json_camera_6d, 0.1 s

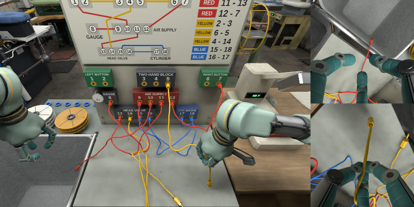R 175 188 528, -7 65 75, -91 27 -31, 0, tips 0 -4 148, 6 5 149, -6 5 148. L -357 138 464, -13 72 68, -93 -33 17, 26, tips 0 21 146, 18 -10 146, -18 -11 146. Base. Head 0 40. Camera 1534, 0 -76 -65
{"right": {"position": [0.175, 0.188, 0.528], "rotation": [0.407, 0.707, -0.578, -0.911, 0.268, -0.314], "gripper": 0.000, "thumb": [0.000, -0.004, 0.148], "index": [0.006, 0.005, 0.149], "middle": [-0.006, 0.005, 0.148]}, "left": {"position": [-0.357, 0.138, 0.464], "rotation": [-0.342, 0.613, -0.712, -0.931, -0.325, 0.167], "gripper": 0.026, "thumb": [0.000, 0.021, 0.146], "index": [0.018, -0.010, 0.146], "middle": [-0.018, -0.011, 0.146]}, "base": [0.000, 0.000, 0.000], "head": [0.002, 0.703]}

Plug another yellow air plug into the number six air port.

{"right": {"position": [0.200, 0.196, 0.550], "rotation": [0.475, 0.707, -0.525, -0.876, 0.319, -0.362], "gripper": 0.023, "thumb": [0.000, 0.016, 0.136], "index": [-0.019, -0.011, 0.131], "middle": [0.017, -0.010, 0.131]}, "left": {"position": [-0.357, 0.138, 0.464], "rotation": [-0.342, 0.613, -0.712, -0.931, -0.325, 0.167], "gripper": 0.026, "thumb": [0.000, 0.021, 0.146], "index": [0.018, -0.011, 0.146], "middle": [-0.018, -0.011, 0.146]}, "base": [0.000, 0.000, 0.000], "head": [0.002, 0.703]}
